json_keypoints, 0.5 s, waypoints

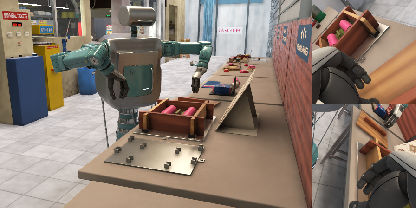R 492 -303 147, 0 0 -100, -19 98 0, 24, tips 15 27 124, 21 66 125, 4 66 125. L 374 268 94, 0 0 -100, -53 85 -1, 30, tips 15 -24 124, 21 -69 125, 4 -69 125. Base. Camera 1740 -884 456, -82 52 -25, 54 84 0
{"right": {"points": [492.3, -303.2, 266.6, 496.4, -324.4, 146.5, 488.2, -281.1, 146.7], "thumb": [15.4, 27.3, 124.1], "index": [21.4, 66.3, 124.9], "middle": [3.9, 66.4, 125.1]}, "left": {"points": [374.0, 268.0, 213.6, 361.2, 288.7, 93.5, 387.7, 246.5, 93.7], "thumb": [15.1, -24.4, 124.2], "index": [20.9, -69.0, 125.3], "middle": [4.2, -69.4, 125.1]}, "base": [0.0, 0.0, 0.000]}

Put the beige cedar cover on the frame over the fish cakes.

{"right": {"points": [492.3, -303.1, 266.9, 496.4, -324.2, 146.8, 488.2, -281.2, 146.9], "thumb": [15.3, 26.7, 124.1], "index": [21.5, 66.3, 124.9], "middle": [4.0, 66.0, 125.1]}, "left": {"points": [343.1, 272.5, 184.8, 331.8, 295.0, 64.9, 353.6, 250.6, 64.7], "thumb": [15.0, -24.7, 124.2], "index": [20.9, -68.6, 125.4], "middle": [4.2, -69.1, 125.1]}, "base": [0.0, -0.1, 0.000]}
